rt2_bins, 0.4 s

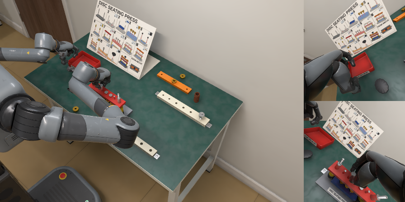R 481 1 156, -3 4 -100, 98 20 -2, 10, tips 16 32 123, 25 59 125, 6 57 124, -14 43 56. L 490 259 144, 0 0 -100, -97 -26 0, 19, tips 17 -22 108, 26 -70 109, 6 -44 75, -13 -40 67. Base. Camera -29 -815 1222, 45 42 -79, 69 -73 0

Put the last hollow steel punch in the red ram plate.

0 128 128 117 125 128 130 255 128 128 128 128 128 128 128 128 128 128 128 128 128 128 128 128 128 128 205 128 128 128 128 128 128 128 128 128 128 128 128 128 128 128
